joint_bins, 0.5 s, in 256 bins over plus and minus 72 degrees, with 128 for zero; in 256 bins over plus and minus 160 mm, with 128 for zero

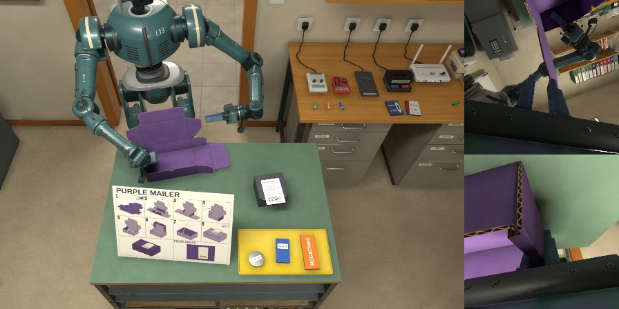R joints 68 13 -83 53 93 -103 41, 459 -96 910, -53 2 -85, -1 -100 -2, 9. L joints 16 52 -21 93 137 -80 60, 398 197 1047, -8 -99 -11, 84 -13 53, 21. Torso joints 487. Base. Camera 1459 14 2269, -57 16 -81, 24 97 2

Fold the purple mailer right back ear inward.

128 128 128 128 128 128 128 11 124 127 136 135 110 127 84 40 128 128 128 128
